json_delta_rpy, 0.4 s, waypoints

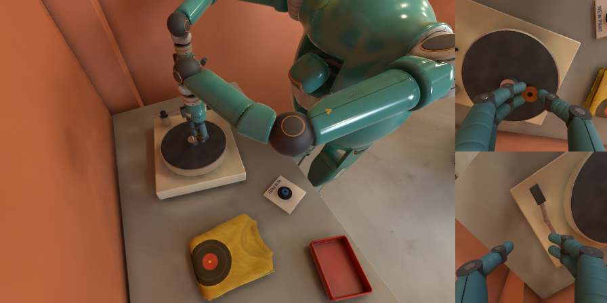R 452 -310 920, -1 -1 -100, 58 81 -1, 56, tips 0 -37 146, 12 36 147, -12 36 147. L 499 -42 912, 1 0 -100, -13 99 0, 17, tips 0 18 144, 12 -16 146, -12 -17 146. Base. Camera 573 471 1447, -19 -60 -78, -93 37 -5

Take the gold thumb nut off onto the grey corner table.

{"right": {"position": {"x": 36.5, "y": 108.6, "z": -3.5}, "rotation": {"roll": 0.0, "pitch": -0.6, "yaw": -44.4}, "grip": 0.45, "thumb": {"thumb_x": 0.0, "thumb_y": 0.1, "thumb_z": 0.0}, "index": {"index_x": 0.0, "index_y": 0.4, "index_z": 0.0}, "middle": {"middle_x": 0.0, "middle_y": 0.4, "middle_z": 0.0}}, "left": {"position": {"x": -49.1, "y": 103.5, "z": 2.9}, "rotation": {"roll": -0.1, "pitch": 0.6, "yaw": -6.4}, "grip": 0.01, "thumb": {"thumb_x": 0.0, "thumb_y": -20.0, "thumb_z": -9.0}, "index": {"index_x": 0.0, "index_y": 14.5, "index_z": -6.0}, "middle": {"middle_x": 0.0, "middle_y": 14.5, "middle_z": -6.0}}, "base": {"forward": -0.1, "left": -0.1, "turn_left": 0.0}}
